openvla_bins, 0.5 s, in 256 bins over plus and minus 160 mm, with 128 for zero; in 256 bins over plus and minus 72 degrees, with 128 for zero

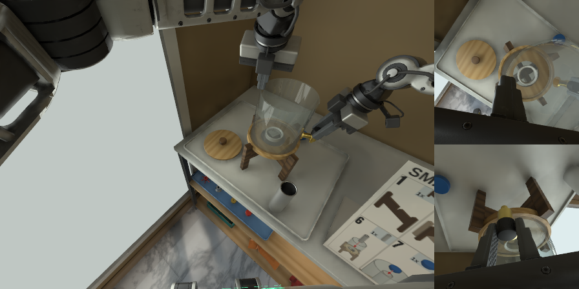R 294 -38 516, -33 49 80, -32 74 -59, 25. L 115 -157 452, 10 36 93, 95 25 -20, 0. Base. Head -3 52. Camera 1332, 0 -62 -78

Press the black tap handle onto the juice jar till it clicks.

128 126 126 128 128 128 169 95 107 117 129 130 130 93 128 128 128 128 128
